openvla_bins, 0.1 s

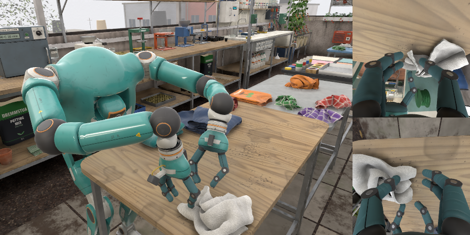R 14 219 680, 17 89 43, -76 -17 63, 46, tips 0 -32 146, 12 31 147, -12 31 147. L 87 185 747, -23 97 -11, 90 17 -40, 32, tips 0 25 145, 12 -24 147, -12 -24 147. Base. Camera 1317, -1 -92 -39

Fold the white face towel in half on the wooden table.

129 134 131 128 128 128 92 128 128 128 128 128 128 128 128 128 127 133 126 128 128 128 65 128 128 128 128 128 128 128 128 128 128 128 128
